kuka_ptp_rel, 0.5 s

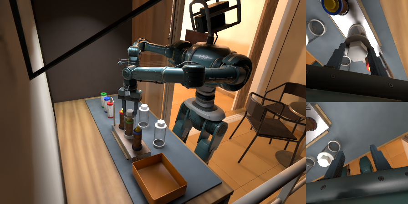R joints 96 64 -92 123 -86 91 -102, 373 -253 250, -1 0 -100, -33 -94 0, 56. L joints 96 8 -104 75 -81 80 -70, 503 -3 208, 0 0 -100, 71 -70 0, 49. Torso joints 483. Base. Camera 824 744 671, -47 -77 -44, -87 49 7

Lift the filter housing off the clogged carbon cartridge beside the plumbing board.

L: PTP_REL {A1 -0.05, A2 0.03, A3 0.08, A4 0.03, A5 -0.09, A6 0.10, A7 -2.27}
L: GRIP(9.3)
